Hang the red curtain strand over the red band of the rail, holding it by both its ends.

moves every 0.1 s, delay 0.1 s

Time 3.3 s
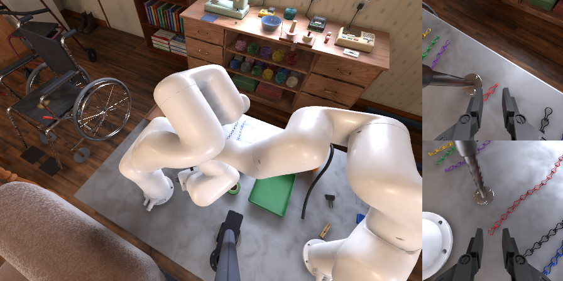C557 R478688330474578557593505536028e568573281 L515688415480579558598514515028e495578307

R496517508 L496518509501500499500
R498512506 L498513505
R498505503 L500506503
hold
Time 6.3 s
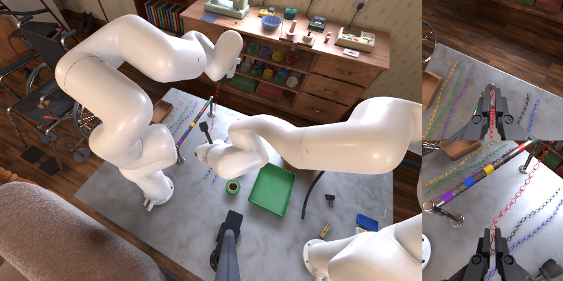C557 R498661346477574564593497537007e585562266 L509640423493587548599512493006e460561307

R533459524501500498500 L450474514495511496500
R534461528499499499500 L447481511497512495500
R533465534497498499500 L444489505499513494500
R531468539496496500500 L444495499500514493500
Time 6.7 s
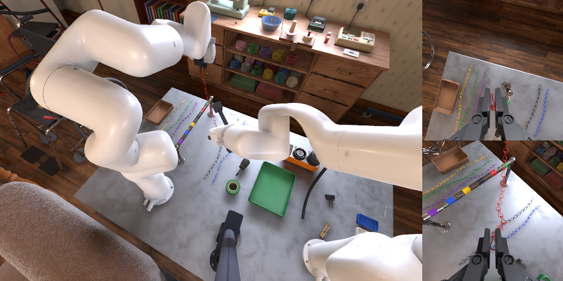C557 R510645355479573565593493537007e592559256 L490629429503590542597507478006e456560303

R527473542495495501500 L447501491501515492500e490502482
R525477545495495502500 L452505486502516492500
R521486544494495502500 L459509481502517492500
R516492540495495502500 L467510480502518493500
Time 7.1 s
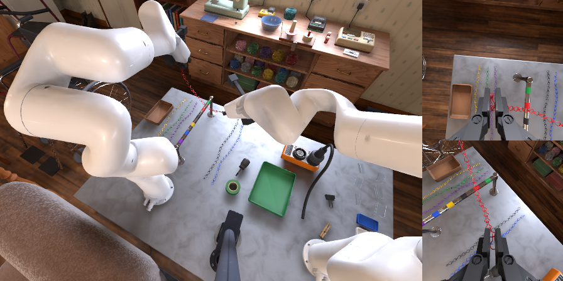C557 R522634371475577559590497543007e594559256 L469629426521589541591497459006e451561297

R510497529497496501500 L479508484501515495500
R506500517 L489505490500510497500
R503500507 L497501495499505498500
L499500498499502499500
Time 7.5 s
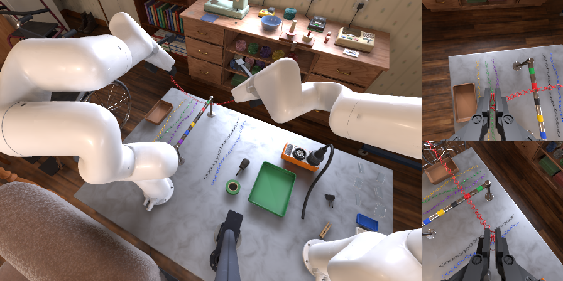C557 R526632383471580553588501548007e591560263 L460632420535586537581492442006e447562293

hold
L500501500
hold
hold
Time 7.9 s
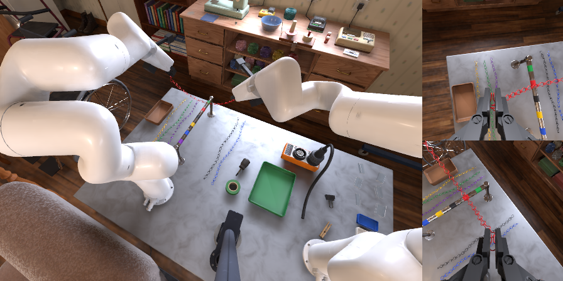C557 R527632384471579553588500547007e591560263 L459632419537586536580491440006e447562294

hold
hold
R499508499 L500508499
R498516498 L500516498
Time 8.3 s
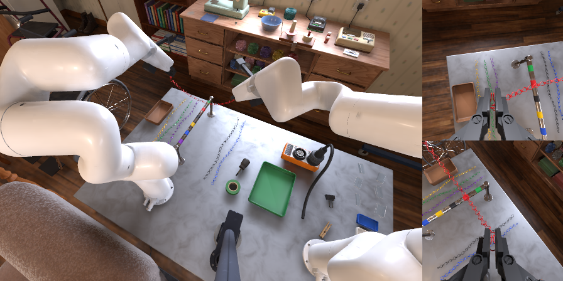C557 R527632384471579553588500547007e591560263 L459632419537586536580491440006e447562294

R498526497 L500525497
R497527498500500500500 L499526497
R497534499 L500534497
R496542500 L502541497
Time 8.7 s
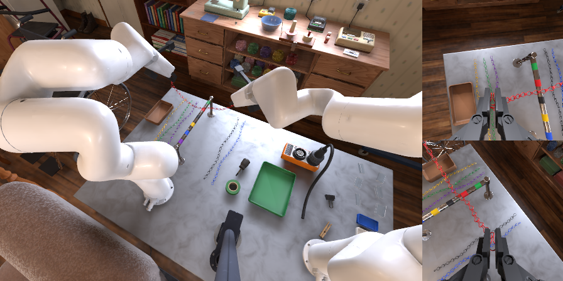C557 R526639383471579553588500547007e590561266 L459640419537586536580491440006e446561295

R495547502 L506547497
R493549504 L506549497
R492552504 L509551496
R491551505 L510550495
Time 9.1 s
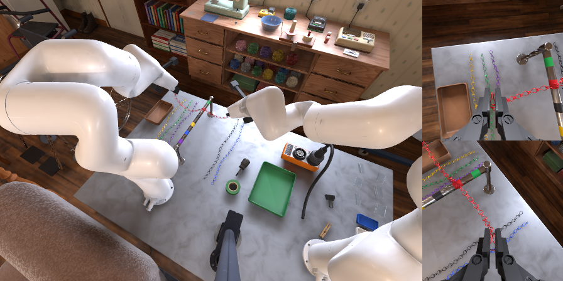C557 R524657384471580553588500547007e585564275 L461657418537586535580490440006e445560303

R488549507 L513550493
R486549508 L514550492
R483547508 L516548491
R482543509 L517544491
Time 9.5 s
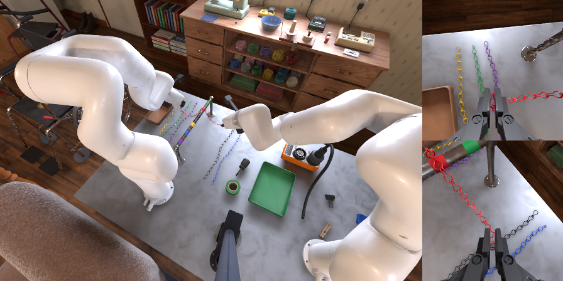C557 R520677386471580553588501547007e576572287 L465677415537586536580490440006e446559318

R485534508 L516534492
R488523507 L514524494
R493511503 L507511497
L503504499
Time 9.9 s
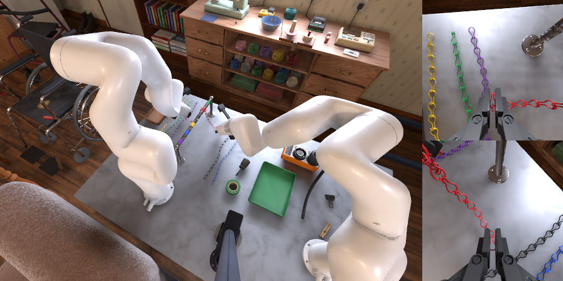C557 R514691389471580553588500547007e567582295 L471692412537586536580491440006e451561332

hold
L500500500
R500500500
hold
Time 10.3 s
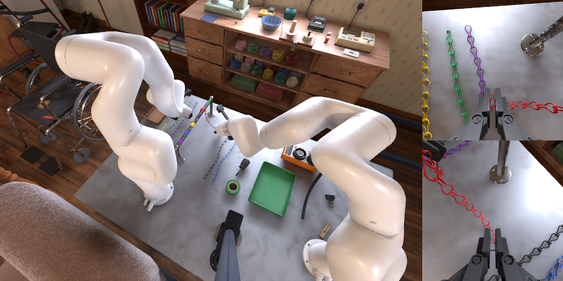C557 R513692389471580553588500547007e566583295 L472693412537586536580491440006e451562333

hold
hold
R500499500500500500540 L500499500500500500540
R500498500500500500540 L500498500500500500540
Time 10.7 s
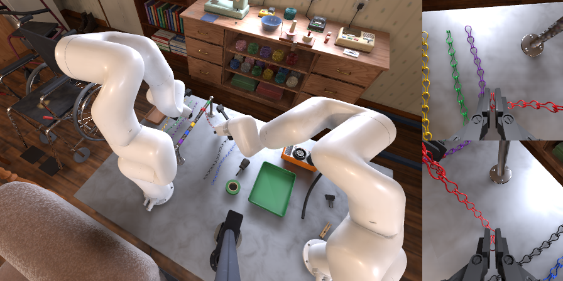C557 R513692389471580553588500547007e566583295 L472693412537586536580491440006e451562333

R500497500500500500540 L500497500500500500540
R501496500500500500540 L499496500500500500540
R505491497500500500540 L492491500500500500540
R510483495500500500540 L484483500500500500540
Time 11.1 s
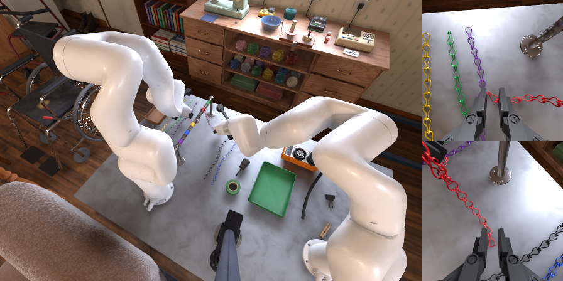C557 R513691389471580553588500547019e566582295 L472692412537586536580491440021e451561332

R515470492500500500540 L475470501500500500540
R518459491500500500540 L473459500500500500540
R517451491500500500540 L473451500500500500540
R515451493499500500535 L478451499500500500533e494501445
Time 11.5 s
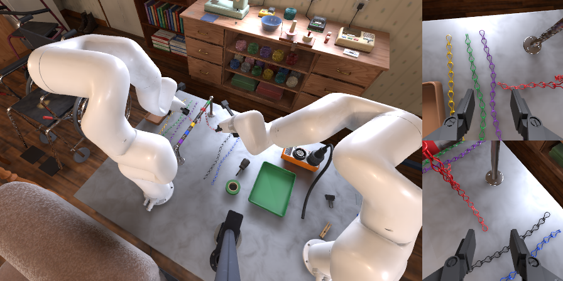C557 R518681387471579554588500547054e573575289 L464681412537586536580491441056e446559319

R510458494 L484458499
R506467497 L490469499
R502483497e504494488 L495483499
hold
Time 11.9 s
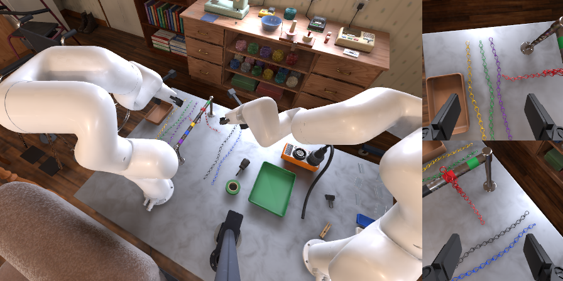C557 R523664384471579553588500547089e582566279 L457665411536586536580491441089e445560301

hold
hold
hold
hold
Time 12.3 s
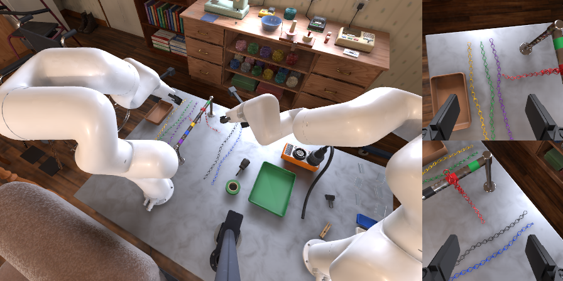C557 R523662384471580553588501547089e582566278 L456663411537586536580491441089e445560300

hold
hold
hold
hold
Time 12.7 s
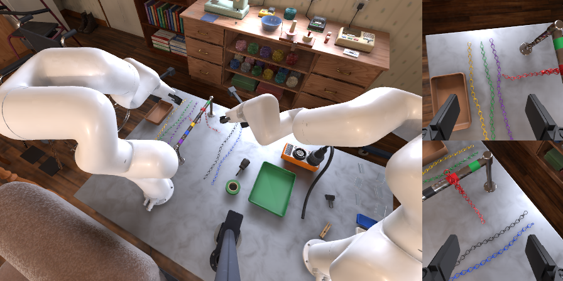C557 R523662384471580553588501547089e582566278 L456663411537586536580491441089e445560300

hold
hold
hold
hold
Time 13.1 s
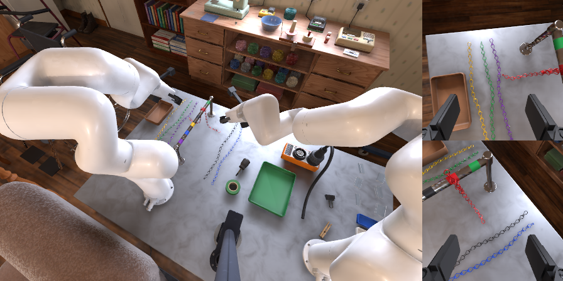C557 R523662384471580553588501547089e582566278 L456663411537586536580491441089e445560300

done
